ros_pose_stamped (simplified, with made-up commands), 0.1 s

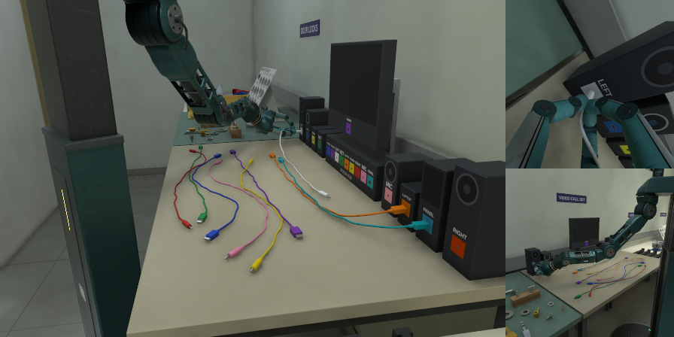R 723 217 902, 83 -46 -33, -28 -84 47, 0, tips 0 -10 152, 0 0 147, -9 5 152. Base. Camera -305 -850 1210, 58 76 -30, 79 -62 -3
pose: {position: {x: 0.7232, y: 0.2175, z: 0.9017}, orientation: {x: 0.815, y: 0.005, z: 0.506, w: 0.283}}
gripper: {position: 0.0000}
thumb: {thumb_x: 0.0000, thumb_y: -0.0104, thumb_z: 0.1520}
index: {index_x: 0.0004, index_y: 0.0002, index_z: 0.1475}
middle: {middle_x: -0.0091, middle_y: 0.0053, middle_z: 0.1517}
base: {forward: 0.0000, left: 0.0000, turn_left: 0.000}

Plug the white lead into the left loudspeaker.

pose: {position: {x: 0.7228, y: 0.2189, z: 0.9009}, orientation: {x: 0.815, y: 0.006, z: 0.506, w: 0.283}}
thumb: {thumb_x: 0.0000, thumb_y: 0.0007, thumb_z: 0.1463}
index: {index_x: -0.0058, index_y: -0.0032, index_z: 0.1433}
middle: {middle_x: 0.0040, middle_y: -0.0028, middle_z: 0.1436}
base: {forward: -0.0002, left: 0.0000, turn_left: 0.001}
